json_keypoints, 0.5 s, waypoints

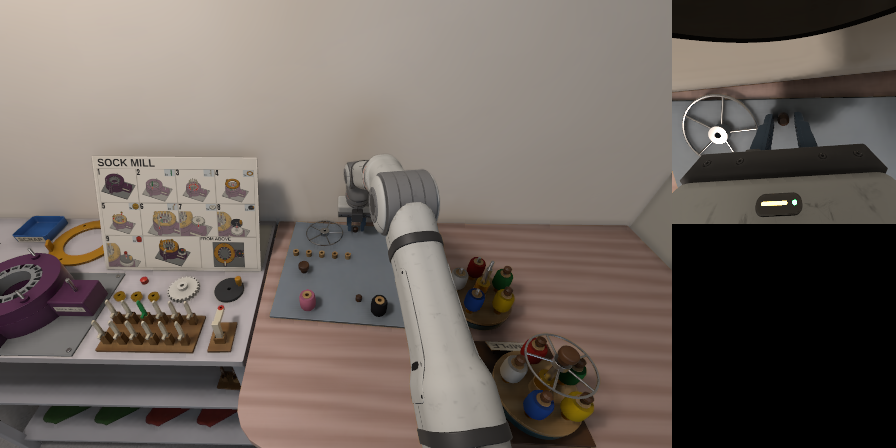R 797 110 27, 18 0 -98, 0 -100 1, 29. Base. Camera 9 152 721, 76 2 -65, 3 -100 0
{"arm": {"points": [776.4, 110.5, 145.4, 797.4, 134.4, 27.1, 797.4, 85.4, 27.4]}, "base": [0.0, 0.0, 0.000]}

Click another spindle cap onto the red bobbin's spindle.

{"arm": {"points": [775.7, 111.2, 141.0, 796.8, 135.1, 22.7, 796.8, 86.1, 23.0]}}
